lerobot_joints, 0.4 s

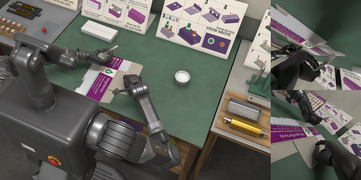R joints 24 26 -44 104 27 -53 16, 466 -45 794, 13 17 -98, 81 54 20, 0, tips 32 78 95, 29 110 121, 5 40 64, -10 38 59, -22 37 54. L joints 42 44 -62 91 87 -17 -158, 582 127 873, 94 -34 0, 26 72 65, 8, tips 15 -34 124, 21 -58 125, 5 -57 125, -13 -52 121, -28 -54 110. Torso joints 311. Base. Camera -319 -427 1976, 54 24 -81, 42 -91 1
{"right_j1.pos": 24.2, "right_j2.pos": 26.4, "right_j3.pos": -43.8, "right_j4.pos": 103.9, "right_j5.pos": 26.7, "right_j6.pos": -52.8, "right_j7.pos": 15.5, "right_grip.pos": 0, "right_thumb_x.pos": 32.3, "right_thumb_y.pos": 78.0, "right_thumb_z.pos": 94.6, "right_index_x.pos": 29.0, "right_index_y.pos": 110.0, "right_index_z.pos": 121.2, "right_middle_x.pos": 5.4, "right_middle_y.pos": 40.4, "right_middle_z.pos": 64.2, "right_ring_x.pos": -9.9, "right_ring_y.pos": 37.5, "right_ring_z.pos": 58.7, "right_little_x.pos": -22.3, "right_little_y.pos": 37.1, "right_little_z.pos": 54.2, "left_j1.pos": 41.9, "left_j2.pos": 44.1, "left_j3.pos": -61.5, "left_j4.pos": 90.9, "left_j5.pos": 87.0, "left_j6.pos": -16.7, "left_j7.pos": -157.6, "left_grip.pos": 8, "left_thumb_x.pos": 14.8, "left_thumb_y.pos": -34.0, "left_thumb_z.pos": 124.4, "left_index_x.pos": 20.5, "left_index_y.pos": -57.7, "left_index_z.pos": 124.8, "left_middle_x.pos": 5.0, "left_middle_y.pos": -56.6, "left_middle_z.pos": 124.6, "left_ring_x.pos": -12.8, "left_ring_y.pos": -51.6, "left_ring_z.pos": 120.9, "left_little_x.pos": -27.9, "left_little_y.pos": -54.5, "left_little_z.pos": 109.5, "t1.pos": 311.2, "forward.pos": 0.0, "left.pos": 0.0, "turn_left.pos": 0.0}

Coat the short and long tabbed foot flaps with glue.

{"right_j1.pos": 24.5, "right_j2.pos": 26.2, "right_j3.pos": -44.0, "right_j4.pos": 103.6, "right_j5.pos": 26.8, "right_j6.pos": -53.4, "right_j7.pos": 15.5, "right_grip.pos": 0, "right_thumb_x.pos": 32.7, "right_thumb_y.pos": 78.1, "right_thumb_z.pos": 95.3, "right_index_x.pos": 28.0, "right_index_y.pos": 106.0, "right_index_z.pos": 122.2, "right_middle_x.pos": 5.4, "right_middle_y.pos": 40.4, "right_middle_z.pos": 64.1, "right_ring_x.pos": -9.8, "right_ring_y.pos": 37.9, "right_ring_z.pos": 59.1, "right_little_x.pos": -22.2, "right_little_y.pos": 37.1, "right_little_z.pos": 54.0, "left_j1.pos": 42.3, "left_j2.pos": 44.2, "left_j3.pos": -61.7, "left_j4.pos": 91.6, "left_j5.pos": 84.8, "left_j6.pos": -16.9, "left_j7.pos": -154.9, "left_grip.pos": 0, "left_thumb_x.pos": 15.9, "left_thumb_y.pos": -47.5, "left_thumb_z.pos": 120.2, "left_index_x.pos": 20.8, "left_index_y.pos": -52.0, "left_index_z.pos": 122.8, "left_middle_x.pos": 4.7, "left_middle_y.pos": -50.8, "left_middle_z.pos": 121.8, "left_ring_x.pos": -12.6, "left_ring_y.pos": -50.7, "left_ring_z.pos": 120.5, "left_little_x.pos": -27.9, "left_little_y.pos": -54.5, "left_little_z.pos": 109.5, "t1.pos": 311.1, "forward.pos": 0.0, "left.pos": 0.0, "turn_left.pos": 0.0}
